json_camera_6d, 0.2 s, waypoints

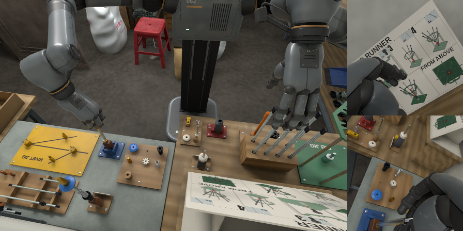R -276 13 649, -20 47 86, 85 52 -8, 15, tips 16 31 124, 25 63 124, 6 63 124, -13 40 67. L 239 -28 444, 1 58 82, 8 -81 57, 96, tips 17 13 122, 29 -106 123, 6 -107 125, -18 -107 121. Base. Camera 778, -1 -58 -82
{"right": {"position": [-0.276, 0.013, 0.649], "rotation": [0.483, -0.714, 0.506, 0.851, 0.518, -0.081], "gripper": 0.015, "thumb": [0.016, 0.031, 0.124], "index": [0.025, 0.063, 0.124], "middle": [0.006, 0.063, 0.124], "ring": [-0.013, 0.040, 0.067]}, "left": {"position": [0.239, -0.028, 0.444], "rotation": [-0.997, -0.057, 0.056, 0.078, -0.814, 0.575], "gripper": 0.096, "thumb": [0.017, 0.013, 0.122], "index": [0.029, -0.106, 0.123], "middle": [0.006, -0.107, 0.125], "ring": [-0.018, -0.107, 0.121]}, "base": [0.000, 0.000, 0.000]}

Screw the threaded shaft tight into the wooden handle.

{"right": {"position": [-0.276, 0.012, 0.650], "rotation": [0.007, -0.811, 0.584, 0.971, 0.146, 0.191], "gripper": 0.015, "thumb": [0.017, 0.031, 0.124], "index": [0.025, 0.063, 0.124], "middle": [0.006, 0.063, 0.125], "ring": [-0.013, 0.040, 0.066]}, "left": {"position": [0.239, -0.029, 0.444], "rotation": [-0.997, -0.057, 0.055, 0.078, -0.815, 0.575], "gripper": 0.096, "thumb": [0.017, 0.013, 0.122], "index": [0.029, -0.106, 0.123], "middle": [0.006, -0.107, 0.125], "ring": [-0.018, -0.107, 0.121]}, "base": [0.000, 0.000, 0.000]}
